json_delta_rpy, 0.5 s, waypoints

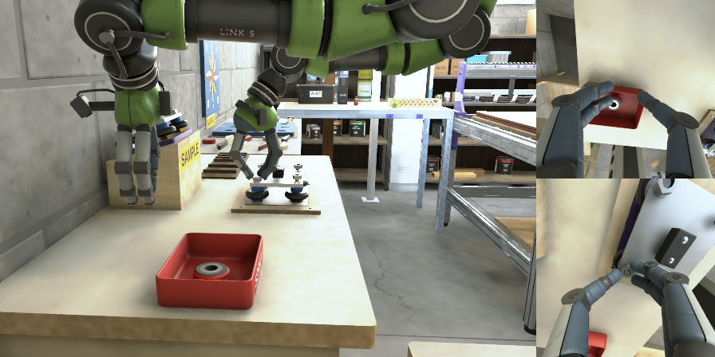R 551 8 74, 0 0 -100, -73 -68 0, 12, tips 0 -14 145, 12 14 146, -12 15 146. L 562 367 126, 0 0 -100, 38 -93 0, 32, tips 0 25 145, 12 -25 146, -12 -25 147. Base. Camera 176 871 291, 36 -90 -24, -93 -37 0

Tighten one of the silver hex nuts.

{"right": {"position": {"x": -2.9, "y": 0.6, "z": 3.2}, "rotation": {"roll": 0.2, "pitch": 0.2, "yaw": 64.0}, "grip": 0.17, "thumb": {"thumb_x": 0.0, "thumb_y": -4.8, "thumb_z": 0.5}, "index": {"index_x": 0.0, "index_y": 4.6, "index_z": 0.0}, "middle": {"middle_x": 0.0, "middle_y": 3.3, "middle_z": 0.1}}, "left": {"position": {"x": 0.7, "y": -0.1, "z": -0.2}, "thumb": {"thumb_x": 0.0, "thumb_y": 0.1, "thumb_z": 0.0}, "index": {"index_x": 0.0, "index_y": -0.4, "index_z": -0.1}, "middle": {"middle_x": 0.0, "middle_y": 0.2, "middle_z": 0.0}}, "base": {"forward": -0.1, "left": 0.1, "turn_left": 0.0}}
